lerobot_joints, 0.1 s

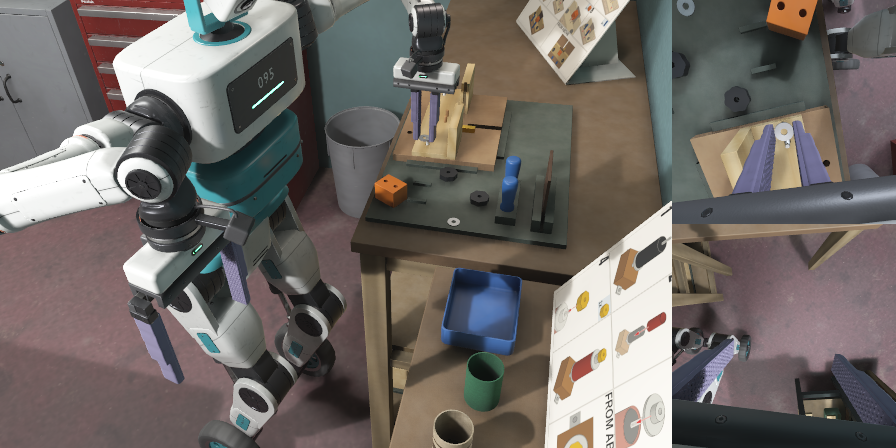R joints -4 105 26 105 -69 106 -158, 346 -449 1101, 0 0 -100, 0 -100 0, 128. L joints 104 77 -100 132 95 -90 152, 326 302 942, 0 -1 -100, -99 -12 0, 24. Torso joints 354. Base. Camera 775 -795 1707, -41 64 -65, 87 48 -7
{"right_j1.pos": -4.0, "right_j2.pos": 105.3, "right_j3.pos": 26.1, "right_j4.pos": 104.7, "right_j5.pos": -68.7, "right_j6.pos": 106.4, "right_j7.pos": -158.1, "right_grip.pos": 100, "left_j1.pos": 103.6, "left_j2.pos": 77.0, "left_j3.pos": -99.8, "left_j4.pos": 132.1, "left_j5.pos": 94.9, "left_j6.pos": -90.1, "left_j7.pos": 152.0, "left_grip.pos": 19, "t1.pos": 354.4, "forward.pos": 0.0, "left.pos": 0.0, "turn_left.pos": 0.0}

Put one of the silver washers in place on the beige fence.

{"right_j1.pos": -4.1, "right_j2.pos": 105.3, "right_j3.pos": 26.1, "right_j4.pos": 104.6, "right_j5.pos": -68.8, "right_j6.pos": 106.3, "right_j7.pos": -158.2, "right_grip.pos": 100, "left_j1.pos": 102.8, "left_j2.pos": 82.3, "left_j3.pos": -99.7, "left_j4.pos": 131.7, "left_j5.pos": 93.5, "left_j6.pos": -90.7, "left_j7.pos": 146.3, "left_grip.pos": 0, "t1.pos": 354.4, "forward.pos": -0.1, "left.pos": 0.0, "turn_left.pos": 0.0}
